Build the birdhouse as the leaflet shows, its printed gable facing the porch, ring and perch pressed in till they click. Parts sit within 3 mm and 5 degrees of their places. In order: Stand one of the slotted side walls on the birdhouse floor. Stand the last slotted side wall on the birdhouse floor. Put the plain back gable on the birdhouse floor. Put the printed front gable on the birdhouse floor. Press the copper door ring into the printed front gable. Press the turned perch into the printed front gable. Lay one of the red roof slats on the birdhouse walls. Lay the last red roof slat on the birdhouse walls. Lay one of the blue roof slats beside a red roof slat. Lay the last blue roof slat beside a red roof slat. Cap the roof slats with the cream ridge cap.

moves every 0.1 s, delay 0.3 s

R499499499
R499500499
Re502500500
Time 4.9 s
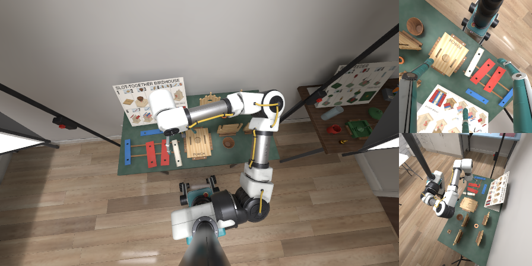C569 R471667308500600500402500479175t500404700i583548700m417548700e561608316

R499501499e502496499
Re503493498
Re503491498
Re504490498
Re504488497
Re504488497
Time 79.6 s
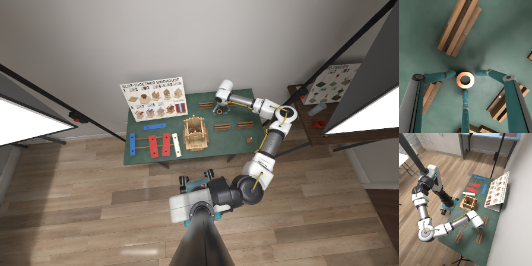C569 R541745389500600500510500400059t500464700i531518700m469518699e602649323

Rt500505500i495497500m504497500
Rm504497500
Rt500505500m504497500
Rt500505500i495497500m504498500
Rt500505500i495497500m504498500
Rt500505500m504498500
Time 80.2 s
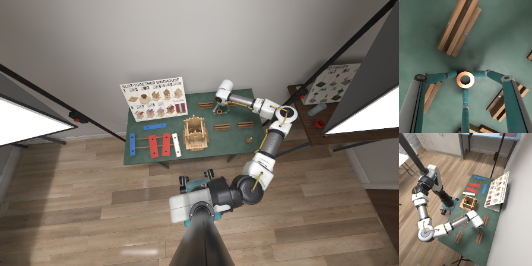C569 R541745389500600500510500400050t500469700i527515700m472516700e602649323

Rt500502499i498499499m502499499
Rt500506498i492496498m507496498
Rt500510497i487493496m512493496
Rt500511497i485491495m515491496
hold
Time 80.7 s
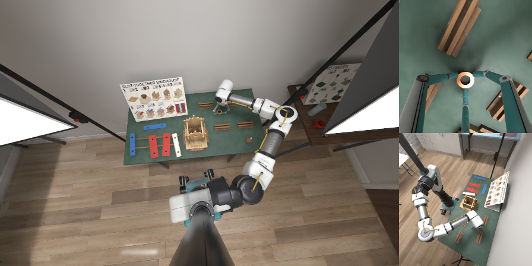C569 R541745389500600500510500400043t500472700i524514700m475515700e602649323

hold
R499488499
R499476499
R499465499
R500462498e502484497
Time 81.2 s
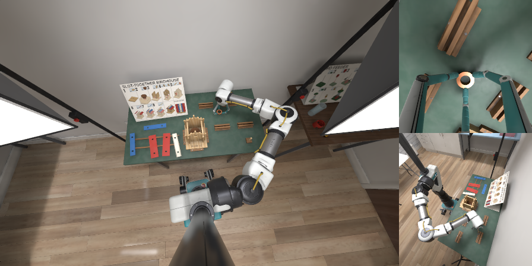C569 R541744388500600500510500400041t500474699i523513699m476514699e602649323

R500471499
hold
hold
R499497499
hold
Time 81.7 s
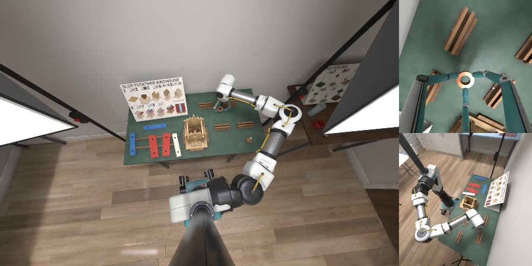C569 R541733389500600500510500400041t500474699i523513699m476514699e603645322

hold
hold
hold
B495502500
B486505500
B475510500
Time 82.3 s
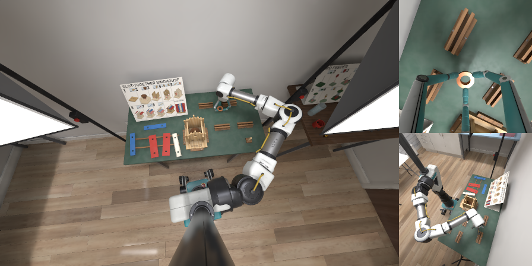C569 R541733389500600500510500400041t500474699i523513699m476514699e603644322

B466514500
B458517501
B450519501
B444521500
B440523500
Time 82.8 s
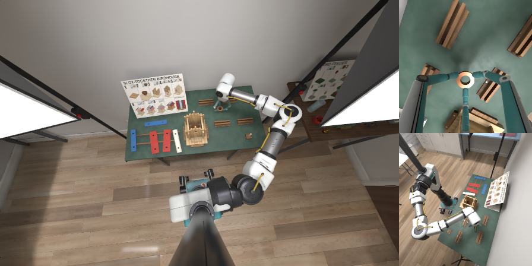C569 R539733388500600500510500400041t500474699i523513699m476514699e601644321

B438524501
B437524501
B437524500
B440523500
B444521500
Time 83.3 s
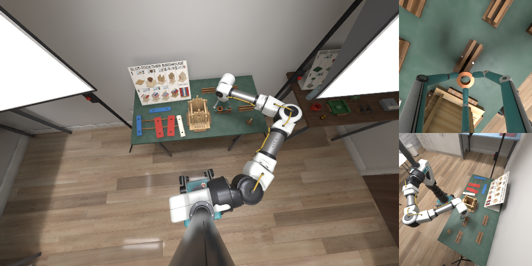C569 R540733389500600500510500400041t500474699i523513699m476514699e602644319

B450519500
B457517500
B466514501
B476510501
B486505500
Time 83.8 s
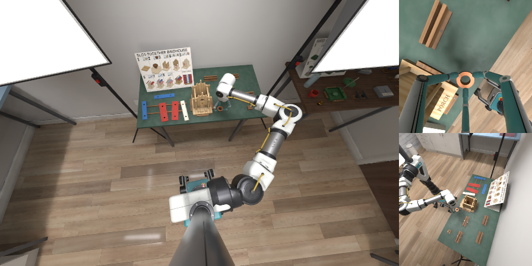C569 R541733389500600500510500400041t500474699i523513699m476514699e603644323

R500500500
hold
hold
hold
hold
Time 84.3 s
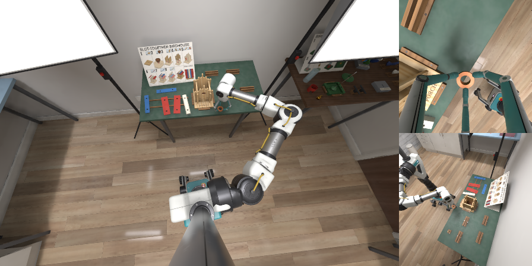C569 R542733390500600500510500400041t500474699i523513699m476514699e604644323

hold
hold
hold
hold
R496497498505500500500
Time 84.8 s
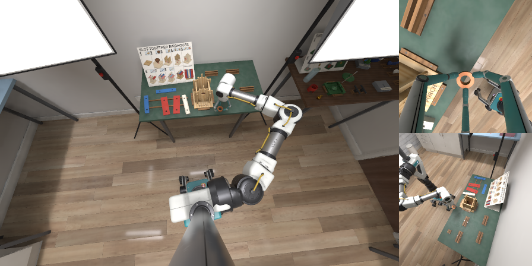C569 R541733389500600500510500400041t500474699i523513699m476514699e603644322

R493496498510500501500
R489494497516500501500
R487493496520500502500
R484493496522500502500
R483493495523500503500
R482493495524500503500
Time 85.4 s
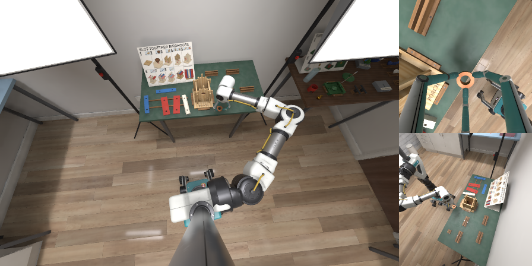C569 R539732389499600509510509401041t500474699i523513699m476514699e605644320

R482493496524500503500
R482493496524500503500
R482494496524500503500e509515492
R483495496524500503500i485493495
R483495497524499503500
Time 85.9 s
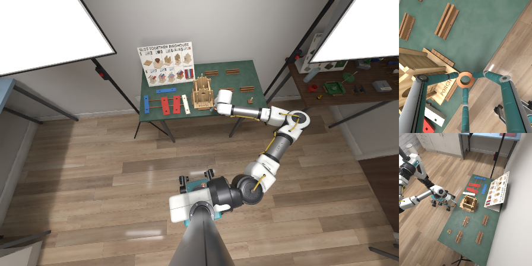C569 R533729391497592540509540409041t500474699i523513699m476514699e612648315

R483495497524499502500
R482494498525500502500
R482495498525500503500
R482495499525500503500
R482495500524499503500
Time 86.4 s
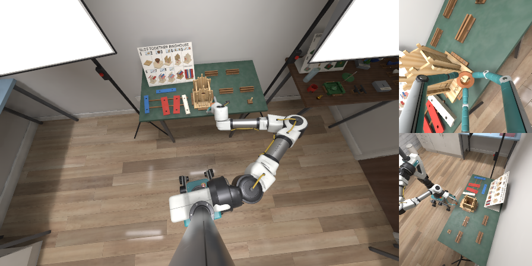C569 R525726392494571570507570429041t500474699i522514699m476514699e614657314

R482496501524499502500t500509498i486491496e487524508
R482496502525500502500e484524510
R481496504525500503500
R481496506525500503500
R481496508524500503500
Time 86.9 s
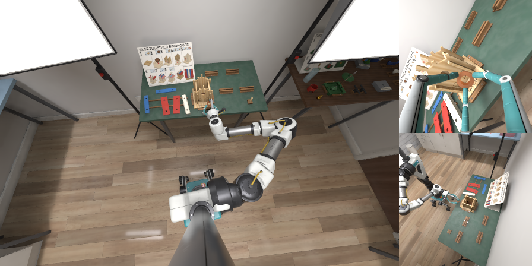C569 R519723394492547588505588453041t500474699i522513699m476514699e610666316

R482497512523499502500
R483497517521499502500
R487497521516500501500
R490497522510500501500
R494497516e491500506
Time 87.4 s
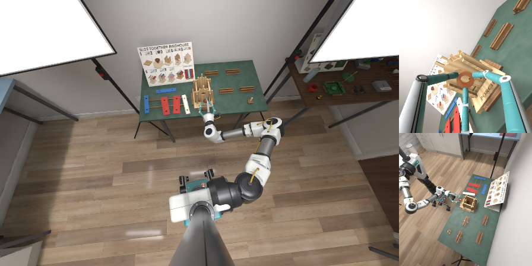C569 R512720398491515598501599485041t500474699i523513699m476514699e601676321

hold
hold
hold
hold
R499498504499499500500
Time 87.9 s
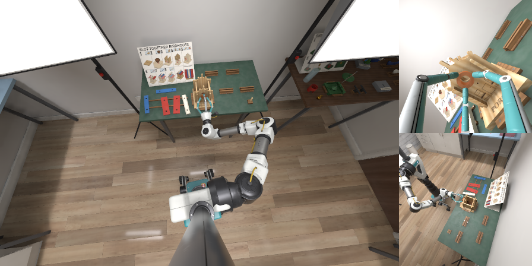C569 R508718405491500600500600500041t500474699i523513699m476514699e595679324

R499498508
R500497508499499500500
Rm515492495
hold
hold
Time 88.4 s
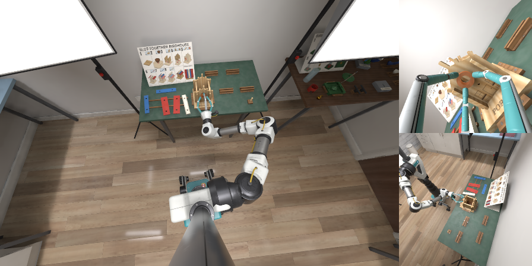C569 R508718407490501599500600499041t500474699i523513699m476514699e595678324

R499499499
hold
R499499500
hold
R499499501
R499499502
R499499503
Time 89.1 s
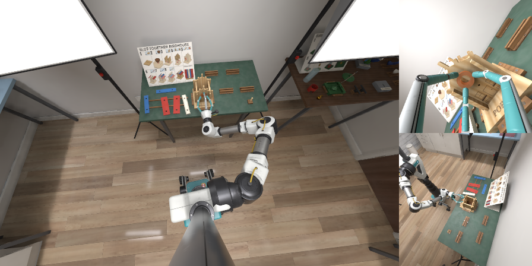C569 R508718408490501599500600499040t500474699i523513699m477514699e595678324

R498498504
R498498505
hold
hold
hold
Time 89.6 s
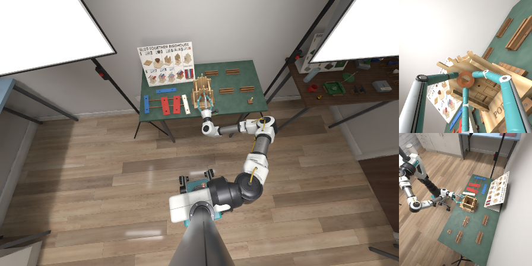C569 R508718409490501599500600499040t500474699i523513699m477514699e595678325

Rt500507499i489495497m510493497
Rt500502499i496498499m503498499
Rt500499500i501500500m500501500
Rt500499500i501501500m499501500
Rt500498500i502501500m499501500
Rt500498500i502501500m498501500
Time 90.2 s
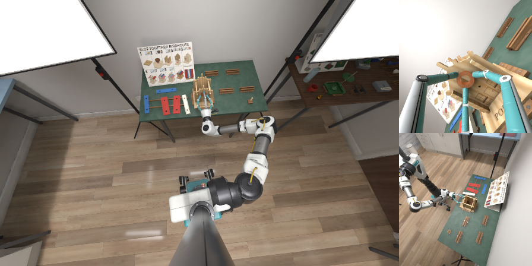C569 R508718410490501599500600499041t500473699i523513699m476514699e595678325

hold
hold
R500499498t500499500m501500500
R500499493m501500500
R501499488i502501500
